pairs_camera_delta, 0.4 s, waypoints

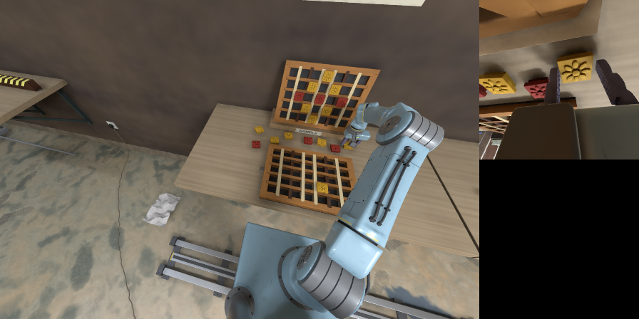R 552 -87 845, 1 59 81, 98 16 -12, 51. Base. Camera 656, 0 -59 -81

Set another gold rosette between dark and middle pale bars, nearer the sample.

position x=-1 y=+0 z=+0 grip=-47 | base forward=+0 left=+0 turn_left=+0.0
